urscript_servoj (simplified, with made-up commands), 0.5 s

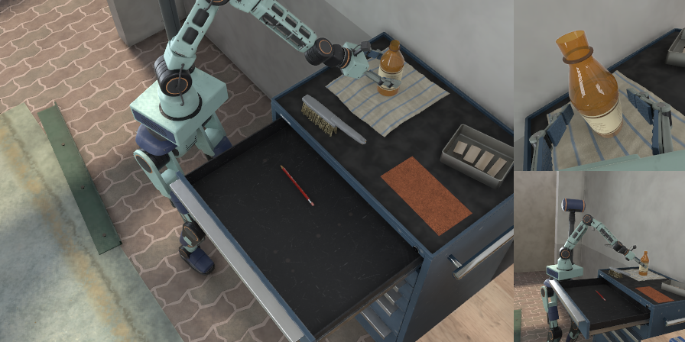R joints -57 28 -32 105 110 28 69, 584 430 1146, 55 65 -53, 76 -65 -1, 110. Torso joints 402. Camera 1181 -871 2607, -40 42 -82, 79 61 -7
servoj([-0.9912, 0.4813, -0.5534, 1.8359, 1.9238, 0.4829, 1.2116])
rq_move(52)
set_torso([0.402])

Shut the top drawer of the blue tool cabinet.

servoj([-1.0062, 0.2348, -0.5652, 1.9589, 1.6409, 0.4219, 1.3934])
